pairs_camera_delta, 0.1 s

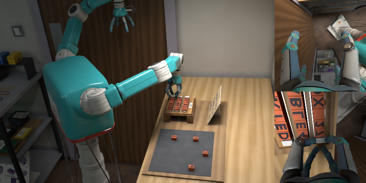R 209 17 1944, -2 90 43, -47 -39 79, 21, tips 0 -22 123, 24 0 123, 0 12 119, -14 0 119. L -91 -386 2043, 11 86 50, 44 41 -80, 126, tips 0 73 123, 73 0 123, 0 -73 123, -73 0 123. Base. Camera 1092, -11 -86 -50

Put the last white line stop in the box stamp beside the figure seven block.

R: position x=-1 y=+0 z=+0 rotation rx=+0.0 ry=+0.0 rz=+0.0 grip=-15 thumb thumb_x=+0 thumb_y=+8 thumb_z=-3 index index_x=-12 index_y=+1 index_z=-5 middle middle_x=+0 middle_y=-2 middle_z=-1 ring ring_x=+2 ring_y=+0 ring_z=-1 | L: position x=+0 y=+0 z=+0 rotation rx=+0.0 ry=+0.0 rz=-0.1 | base forward=+0 left=+0 turn_left=+0.0
